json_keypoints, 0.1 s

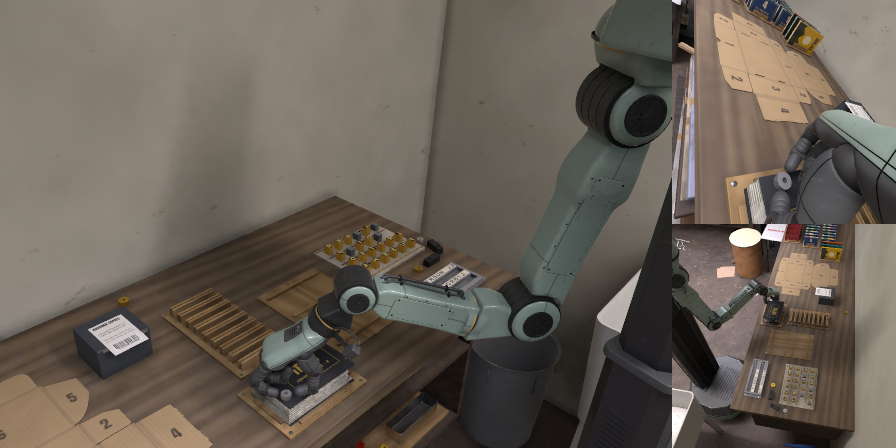R 316 492 53, 0 -1 -100, 52 86 -1, 15, tips 22 32 129, 23 80 130, 8 53 89, -13 49 80. Base. Camera -426 928 899, 71 -52 -48, -57 -82 3
{"arm": {"points": [315.5, 492.8, 172.9, 307.0, 476.6, 53.0, 325.0, 506.5, 52.8], "thumb": [22.4, 32.4, 128.7], "index": [23.0, 80.1, 130.1], "middle": [8.2, 52.8, 89.4], "ring": [-13.4, 48.7, 79.8]}, "base": [0.0, 0.0, 0.000]}

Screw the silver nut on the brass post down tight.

{"arm": {"points": [316.5, 493.3, 173.7, 311.6, 476.0, 53.8, 321.2, 509.2, 53.6], "thumb": [22.5, 32.5, 128.7], "index": [23.0, 79.7, 129.4], "middle": [8.2, 52.9, 89.6], "ring": [-13.4, 49.0, 79.3]}}
